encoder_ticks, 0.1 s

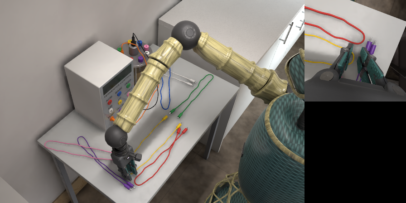R joints 118 3 57 94 -44 -61 86, 636 201 31, -22 7 -97, 33 94 0, 24. Torso joints 459. Base. Camera 357 805 1283, 19 -62 -76, -95 -31 2
3395,2080,2692,3115,1547,1359,3023,24,459,0,0,2048

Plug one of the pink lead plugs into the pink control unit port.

3403,2084,2695,3112,1553,1350,3019,24,459,0,0,2048
